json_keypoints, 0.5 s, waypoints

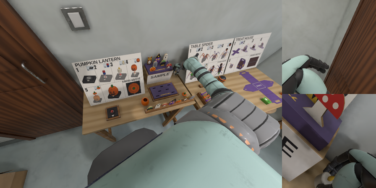R 421 -619 57, 0 0 -100, 94 -35 1, 22, tips 13 21 104, 17 55 105, 3 57 105. L 332 319 616, 92 -8 -39, -9 -100 0, 81, tips 13 10 103, 18 -89 104, 3 -89 105. Base. Head -32 54. Camera 81 -40 630, 45 -31 -84, -53 -85 3
{"right": {"points": [420.6, -619.0, 176.7, 401.5, -611.9, 56.6, 440.8, -626.6, 56.8], "thumb": [13.2, 21.3, 104.1], "index": [17.3, 55.3, 105.1], "middle": [3.2, 56.6, 104.8]}, "left": {"points": [221.5, 328.5, 662.3, 327.5, 268.9, 616.1, 336.1, 369.1, 615.9], "thumb": [12.7, 10.3, 103.3], "index": [17.8, -89.0, 104.3], "middle": [3.4, -89.5, 105.3]}, "base": [0.0, 0.0, 0.000], "head": [-0.560, 0.948]}

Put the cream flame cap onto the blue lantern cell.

{"right": {"points": [397.6, -614.5, 234.3, 387.4, -599.1, 114.9, 415.1, -605.0, 115.1], "thumb": [14.2, 34.3, 101.1], "index": [17.2, 47.3, 103.1], "middle": [3.5, 52.0, 103.2]}, "left": {"points": [222.0, 328.4, 662.2, 328.0, 268.7, 616.1, 336.6, 368.9, 615.7]}, "base": [0.1, 0.1, 0.000], "head": [-0.558, 0.947]}
